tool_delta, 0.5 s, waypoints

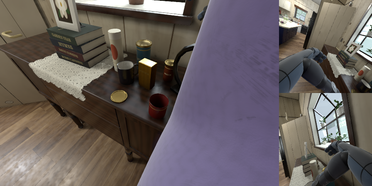R 159 50 401, -87 48 10, -10 -36 93, 83, tips 17 -11 104, 26 92 107, 7 92 107. L -285 90 -33, 37 44 82, 91 0 -41, 83, tips 17 11 104, 26 -92 107, 7 -92 107. Camera 384, 0 71 71, 100 0 0

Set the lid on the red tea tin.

R545420674511509493500 L500500500
